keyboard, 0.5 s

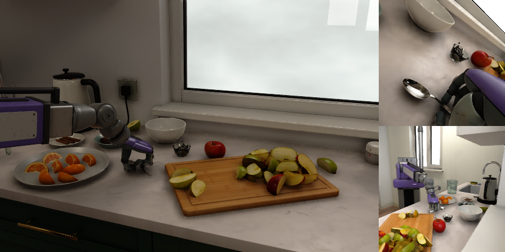R -156 474 984, 0 100 0, 82 0 58, 1, tips 18 33 104, 19 62 105, 7 36 85, -9 31 77, -18 32 68. Camera 470, 0 32 95, 100 0 0

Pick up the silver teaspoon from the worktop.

> d4 s2 q12 little 0 0 2
